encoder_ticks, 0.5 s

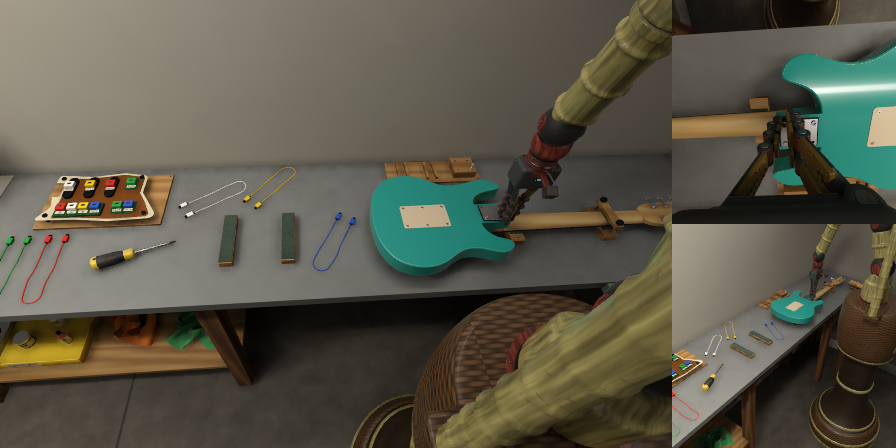R joints 18 20 42 95 0 22 -17, 497 -151 103, -1 0 -100, 1 100 0, 7. Torso joints 392. Base. Camera -89 362 832, 62 -7 -78, -7 -100 3
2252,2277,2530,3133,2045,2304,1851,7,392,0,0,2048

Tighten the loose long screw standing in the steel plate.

2245,2281,2526,3131,2056,2304,2639,0,392,0,0,2048
